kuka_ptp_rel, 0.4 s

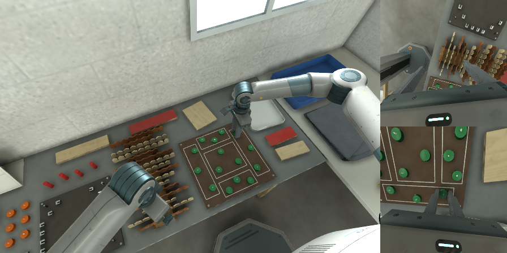R joints 87 24 -99 89 -87 81 -17, 616 -92 29, -10 1 -99, 99 -14 -10, 28. L joints 113 73 -97 135 105 -96 -3, 405 361 217, 0 0 -100, 90 43 0, 128. Torso joints 722. Base. Camera 245 292 880, 50 -19 -85, -41 -91 -3

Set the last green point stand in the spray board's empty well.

R: PTP_REL {A1 0.50, A2 0.77, A3 -1.27, A4 4.83, A5 -5.54, A6 -2.06, A7 5.01}
R: GRIP(18.5)
